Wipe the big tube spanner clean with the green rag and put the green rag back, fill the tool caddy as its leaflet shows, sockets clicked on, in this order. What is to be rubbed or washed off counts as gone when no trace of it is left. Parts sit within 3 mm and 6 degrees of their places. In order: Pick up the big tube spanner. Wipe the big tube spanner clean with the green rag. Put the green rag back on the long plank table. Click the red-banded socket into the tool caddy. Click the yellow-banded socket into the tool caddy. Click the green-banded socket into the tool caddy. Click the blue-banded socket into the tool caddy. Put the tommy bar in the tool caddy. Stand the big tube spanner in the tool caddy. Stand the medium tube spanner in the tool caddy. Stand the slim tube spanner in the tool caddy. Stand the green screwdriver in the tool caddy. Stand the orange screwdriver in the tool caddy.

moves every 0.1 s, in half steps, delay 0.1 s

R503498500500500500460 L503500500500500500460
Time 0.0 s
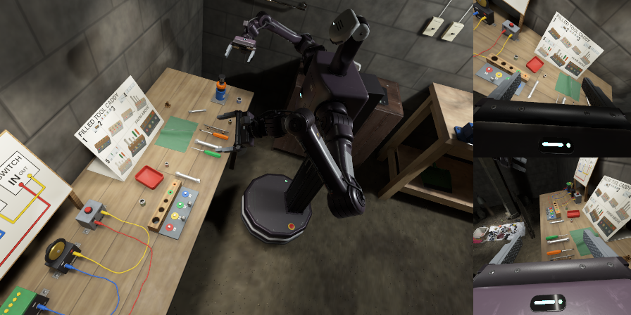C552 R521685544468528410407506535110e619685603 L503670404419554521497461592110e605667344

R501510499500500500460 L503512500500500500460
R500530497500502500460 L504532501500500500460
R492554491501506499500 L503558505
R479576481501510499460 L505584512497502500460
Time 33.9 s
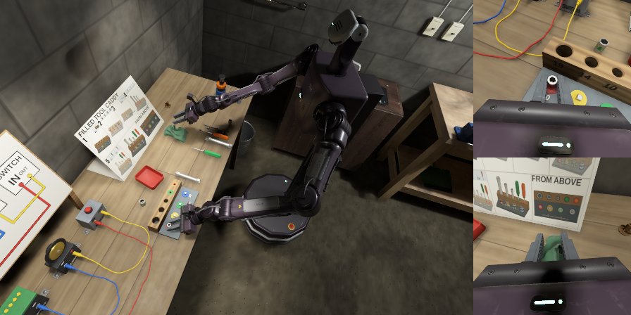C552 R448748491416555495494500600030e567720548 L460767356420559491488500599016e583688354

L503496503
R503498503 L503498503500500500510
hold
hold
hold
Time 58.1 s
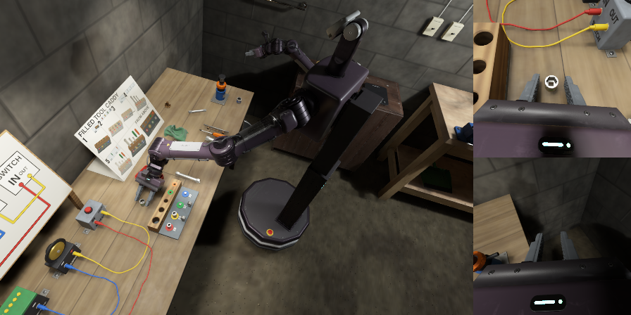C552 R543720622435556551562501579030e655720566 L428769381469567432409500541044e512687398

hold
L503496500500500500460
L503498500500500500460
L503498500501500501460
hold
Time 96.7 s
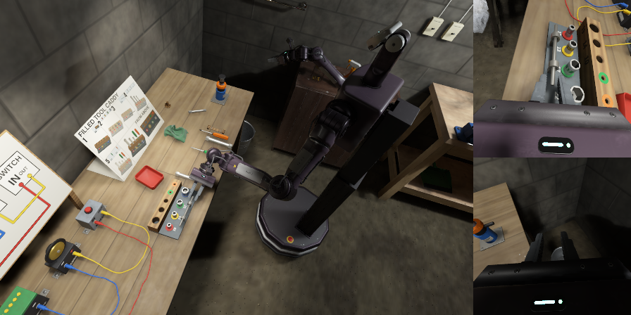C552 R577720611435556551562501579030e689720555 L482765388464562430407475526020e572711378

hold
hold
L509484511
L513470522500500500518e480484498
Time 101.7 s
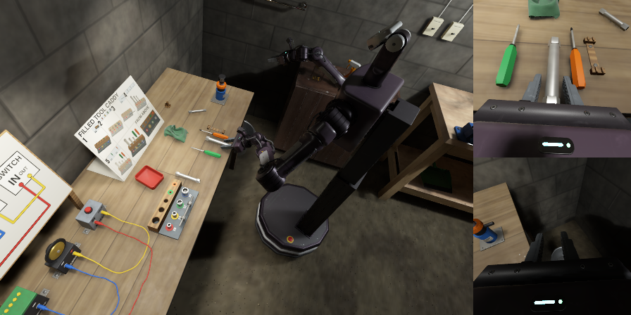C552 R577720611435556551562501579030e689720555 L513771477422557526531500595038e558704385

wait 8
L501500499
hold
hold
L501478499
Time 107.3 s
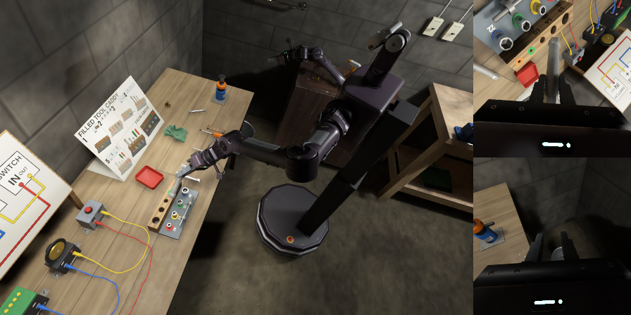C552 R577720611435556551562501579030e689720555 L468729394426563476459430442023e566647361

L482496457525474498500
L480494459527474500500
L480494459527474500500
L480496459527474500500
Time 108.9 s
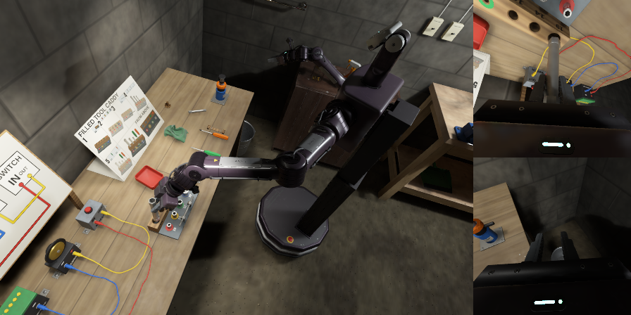C552 R577720611435556551562501579030e689720555 L449732359444582485523498403023e561657363

hold
hold
hold
hold
hold
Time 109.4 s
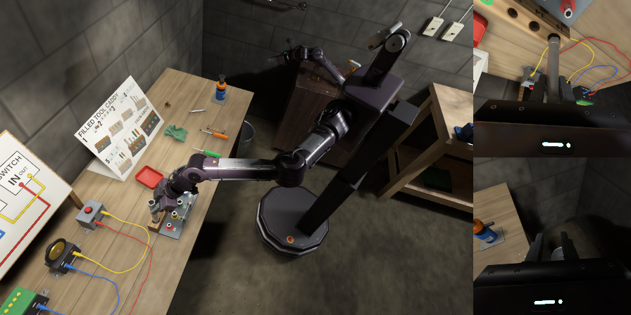C552 R577720611435556551562501579030e689720555 L449732358444582486525500403023e561658364

L504496501
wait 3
L503502500
L500508500
L501512501500498500500
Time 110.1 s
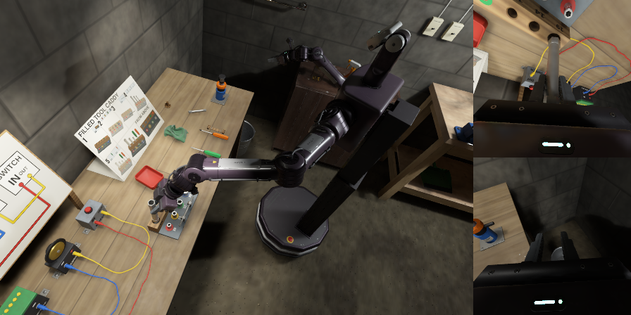C552 R577720611435556551562501579030e689720555 L448733358444582486525500403023e561658364

L503512500
L504512501
L504510501
L504504501
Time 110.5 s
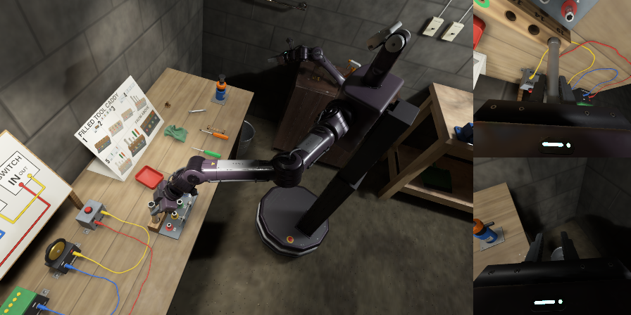C552 R577720611435556551562501579030e689720555 L448736358445582485526500403023e560660364

hold
hold
hold
L503512500
L503528500
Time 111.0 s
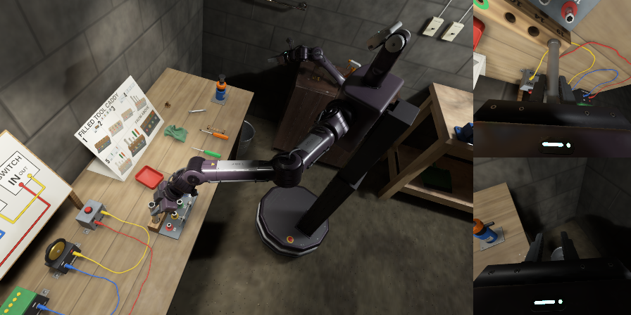C552 R577720611435556551562501579030e689720555 L448737358445582485526500403023e559660365

L504532501
L504526501
L506520500
L506514500
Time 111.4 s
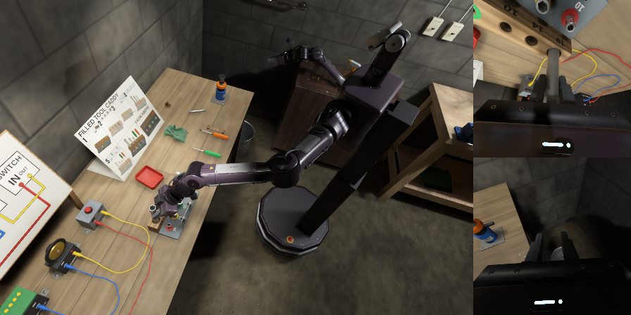C552 R577720611435556551562501579030e689720555 L448745358445582485525500403023e558662366

hold
L504500501
hold
hold
L503500500501500499510
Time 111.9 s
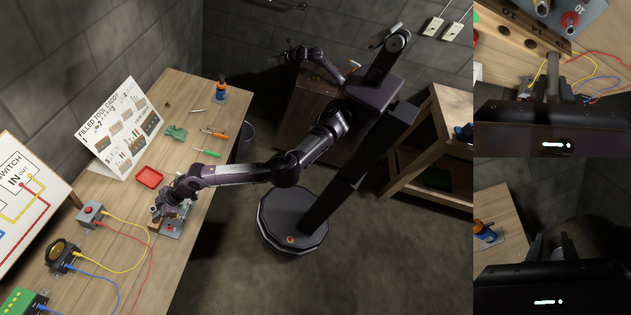C552 R577720611435556551562501579030e689720555 L448746358444582485526500403023e558663366

L503500500501500499509
hold
hold
hold
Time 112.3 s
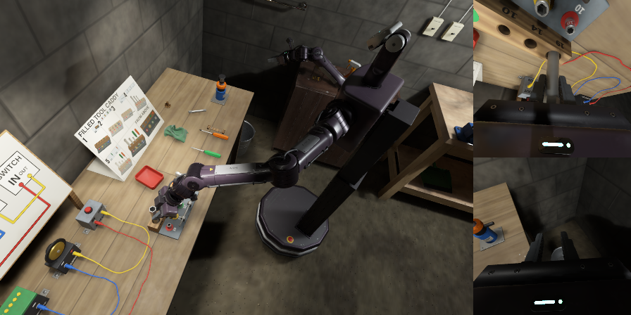C552 R577720611435556551562501579030e689720555 L448746358445582486526500403025e558664366

hold
hold
L504496501
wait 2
L513480503
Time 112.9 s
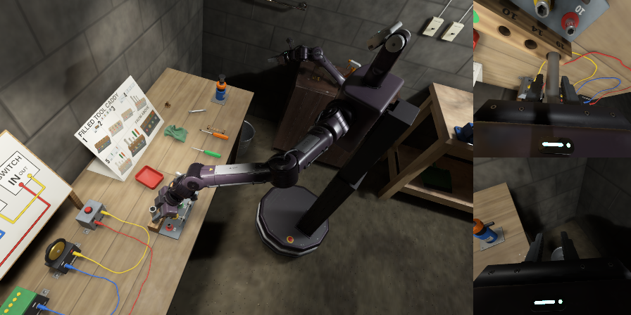C552 R577720611435556551562501579030e689720555 L448746358445582486526500403032e558664366

L523460504
L530444505
L533438508499502501500
L526440510494508500500
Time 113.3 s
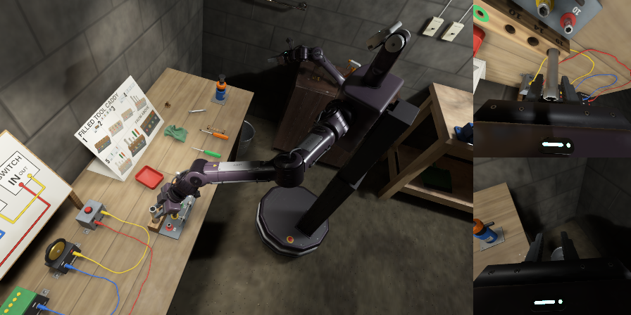C552 R577720611435556551562501579030e689720555 L452739359445582485526500403032e561657363

L519452512489512501500
L515466516483518501500
L515478519477524501500
L514486520475528502500
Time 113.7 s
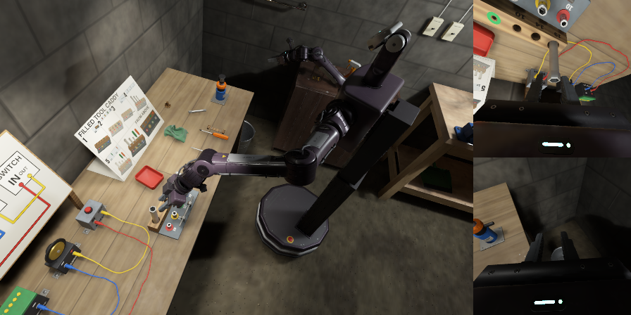C552 R577720611435556551562501579030e689720555 L456729362443581484517492402032e566649361

L514490520473528500500
L513492519473526500500
L511496521475526502500
L513498519475526502500
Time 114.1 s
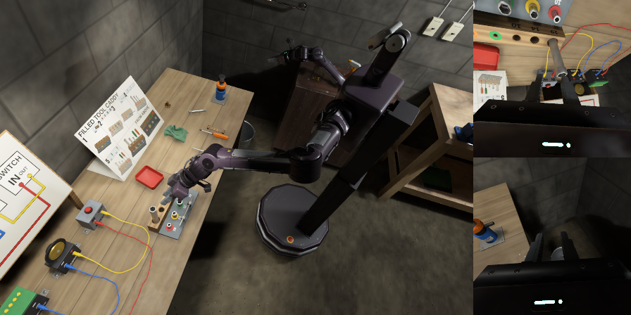C552 R577720611435556551562501579030e689720555 L458727367439577480496472404032e568645360

L510498519476526500500
L511500521476526500500
L511500521475528502500
L511500521475528502500
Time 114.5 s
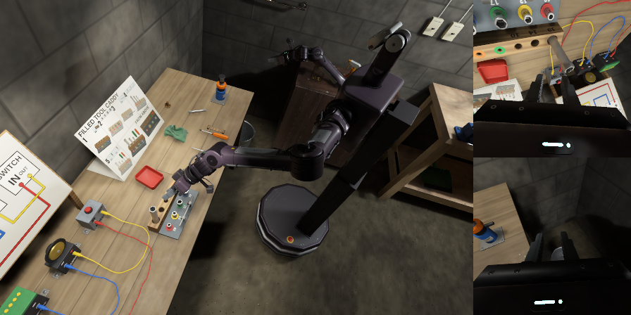C552 R577720611435556551562501579030e689720555 L460727371435573479478455414032e569643360

L511502521475526502500
L510504519475526502500
L510504519475526502500
L510502522475526502500
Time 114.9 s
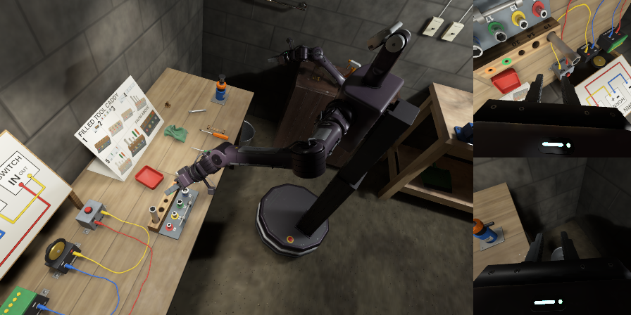C552 R577720611435556551562501579030e689720555 L461728375430568479462439431032e569641361

L510504522475526502500
L510504522476528500500
L511506521476528500500
L510506519475526502500
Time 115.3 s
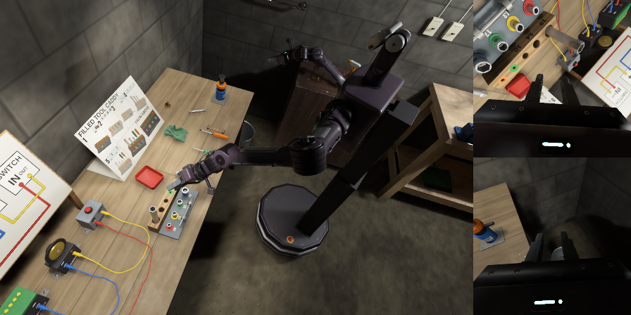C552 R577720611435556551562501579030e689720555 L463729380425564481450427453032e569639362

L510506522475526502500
L510506522475526502500
L510506522475526502500
L510506522475528502500
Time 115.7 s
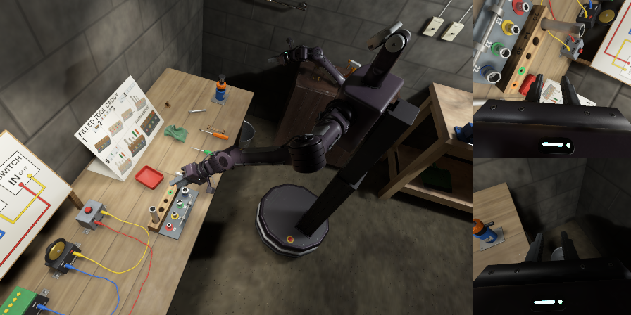C552 R577720611435556551562501579030e689720555 L464731385422560484443420479032e568638363

L510506522475528502500
L511508521475526502500
L510510522476526500500
L510510522476526500500
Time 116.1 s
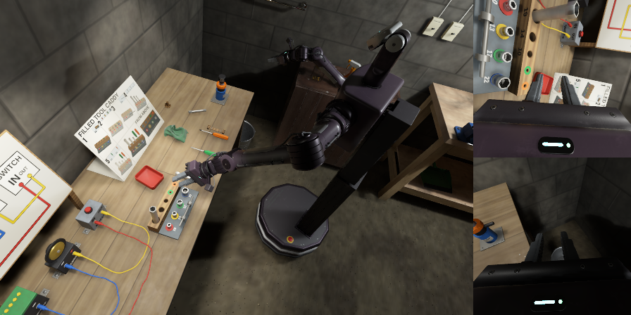C552 R577720611435556551562501579030e689720555 L466733390418557489442419508032e566637365

L510508522475528502500
L511510523475528502500
L511510523475526502500
L510510522475526502500
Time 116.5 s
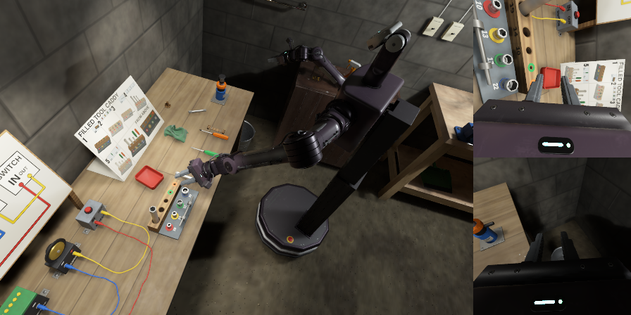C552 R577720611435556551562501579030e689720555 L468736395417555496447423535032e564637366

L511510521475526502500
L511512521476526500500
L510512522476528500500
L510512522475528502500
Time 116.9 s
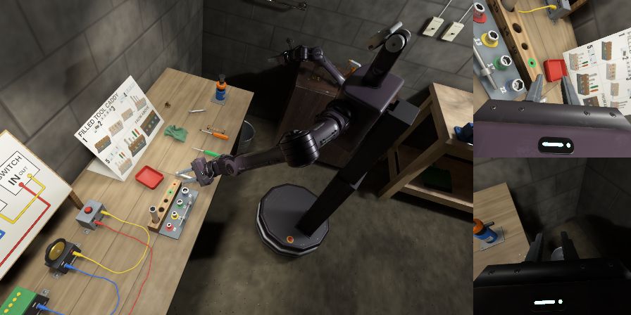C552 R577720611435556551562501579030e689720555 L469739400416555502456432559032e562638367

L511514523475526502500
L511514523475526502500
L510512522475528502500
L511514521476528500500
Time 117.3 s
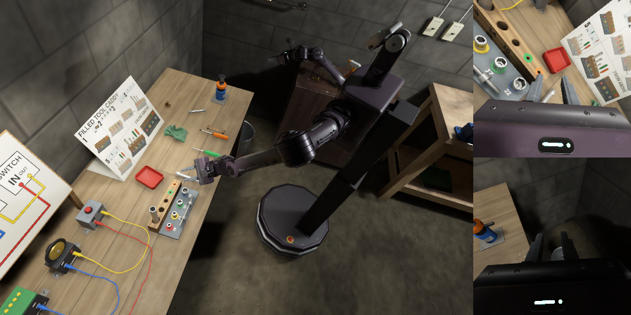C552 R577720611435556551562501579030e689720555 L471743405417555508471446579032e560639368

L513514522476526500500
L511514523475526502500
L513516522475526502500
L511516521475528502500
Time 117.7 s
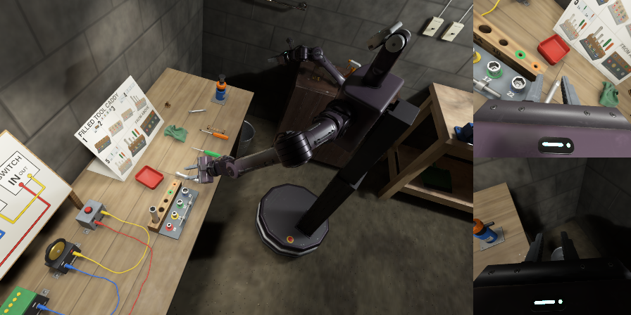C552 R577720611435556551562501579030e689720555 L473746410419558514489463592032e559641369

L511518521476528500500
L511520521476526500500
L511522521475526502500
L511522521475526502500
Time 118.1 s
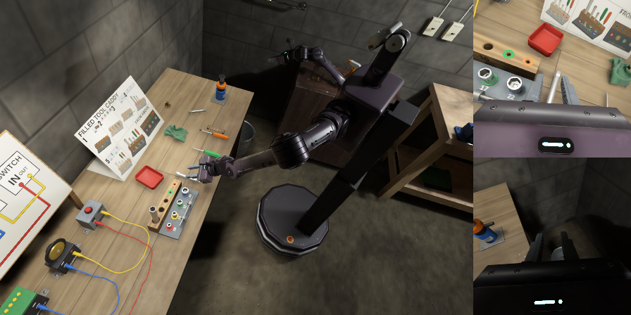C552 R577720611435556551562501579030e689720555 L475751414423561519509481598032e557644369

L511524521477524501500
L509524514483518501500
L508520509489512501500
L504510504494506500500
